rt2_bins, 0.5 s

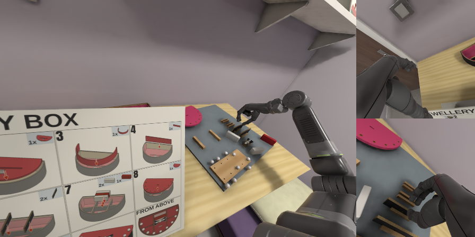R 378 -678 75, 8 0 -100, 100 -3 8, 14, tips 15 32 124, 24 61 125, 6 61 125, -10 41 66, -21 39 60. L 510 84 405, 0 0 -100, -100 0 0, 96, tips 15 12 123, 23 -106 124, 6 -106 125, -10 -40 67, -21 -39 60. Base. Head -38 22. Camera 230 -60 388, 57 -57 -59, -59 -78 19

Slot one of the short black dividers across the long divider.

0 128 127 107 128 128 127 217 128 128 128 128 128 128 128 128 128 128 128 128 128 128 128 128 128 128 128 128 128 0 128 128 128 128 128 128 128 128 128 128 128 128 128 128 128 128 128 128 128 128
